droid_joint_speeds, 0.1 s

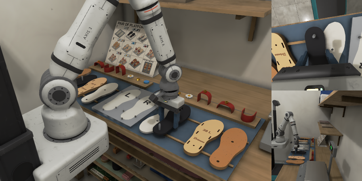R joints 35 29 131 -1 20 -29, 378 -228 809, 0 -1 -100, 10 100 -1, 60. Torso joints 465. Base. Camera -320 -633 1390, 68 56 -48, 62 -78 -3

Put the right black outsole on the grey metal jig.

[-0.59, -0.12, 0.28, -0.01, -0.16, 0.60, 0.54, 0.000, 0.000, 0.000, 0.00]
